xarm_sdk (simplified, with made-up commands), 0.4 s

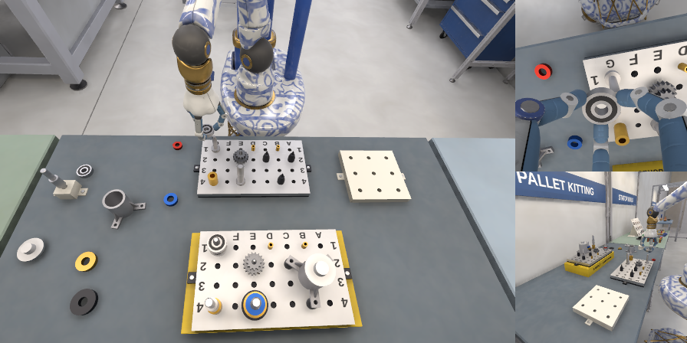R 336 -153 982, -1 -1 -100, 65 76 -2, 36, tips 0 -26 146, 23 13 146, -22 13 146. Base. Camera 820 -50 1525, -53 6 -85, 3 100 5
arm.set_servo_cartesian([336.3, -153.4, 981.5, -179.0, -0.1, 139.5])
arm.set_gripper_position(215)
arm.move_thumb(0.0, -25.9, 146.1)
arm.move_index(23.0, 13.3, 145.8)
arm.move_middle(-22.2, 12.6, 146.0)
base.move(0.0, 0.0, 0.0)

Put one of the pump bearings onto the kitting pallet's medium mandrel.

arm.set_servo_cartesian([338.1, -133.6, 971.5, -179.1, -0.3, 139.6])
arm.set_gripper_position(128)
arm.move_thumb(0.0, -9.5, 139.4)
arm.move_index(2.3, 1.9, 135.6)
arm.move_middle(-1.5, 0.5, 134.9)
base.move(0.2, 0.1, 0.0)
